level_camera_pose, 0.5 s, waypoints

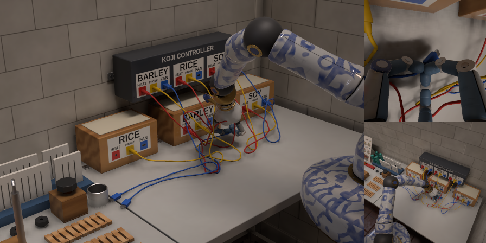R 154 715 1632, 17 84 51, 95 -28 15, 2, tips 0 -11 131, 6 3 129, -8 5 131. Base. Camera 1548, -1 38 92, 100 1 0
R539679658517584551595472515002t500500500i500500500m500500500 B500500500

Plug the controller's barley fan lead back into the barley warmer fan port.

R539679658518584551595472514000t500504498i496498498m507495495
